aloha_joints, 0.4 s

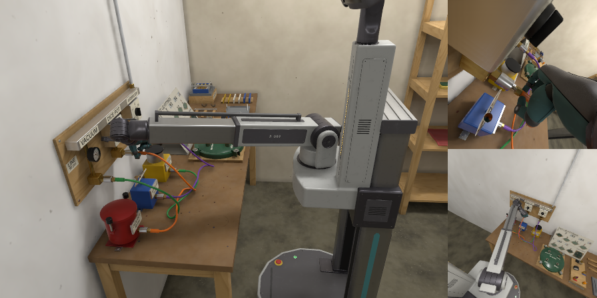R joints -19 98 296 -44 -112 98, 781 111 248, -4 -13 -99, -3 -99 13, 0, tips 17 36 104, 19 59 104, 7 33 70, -8 29 64, -17 31 56. Torso joints 699. Base. Camera 216 1264 925, 16 -86 -48, -99 -15 -6
[-0.327, 1.718, 0.296, -0.772, -1.953, 1.710, 0.00, 0.017, 0.036, 0.104, 0.019, 0.059, 0.104, 0.007, 0.033, 0.070, -0.008, 0.029, 0.064, -0.017, 0.031, 0.056, 0.699, 0.000, 0.000, 0.000]

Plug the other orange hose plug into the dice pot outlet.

[-0.327, 1.715, 0.306, -0.772, -1.950, 1.711, 0.00, 0.021, 0.062, 0.085, 0.025, 0.035, 0.084, 0.007, 0.033, 0.070, -0.009, 0.029, 0.063, -0.016, 0.031, 0.058, 0.699, 0.000, 0.000, 0.000]
